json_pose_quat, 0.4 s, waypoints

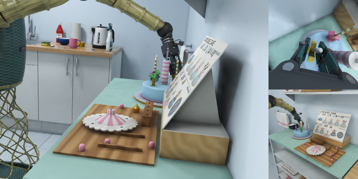R 1010 35 993, 33 -37 -87, -75 -66 0, 29. Base. Camera 852 -1409 1244, -4 97 -25, 100 6 8
{"arm": {"position": [1.010, 0.035, 0.993], "rotation": [0.106, 0.881, -0.396, 0.236], "gripper": 0.029}, "base": [0.000, 0.000, 0.000]}

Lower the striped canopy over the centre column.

{"arm": {"position": [1.020, 0.024, 1.095], "rotation": [0.105, 0.885, -0.388, 0.234]}}
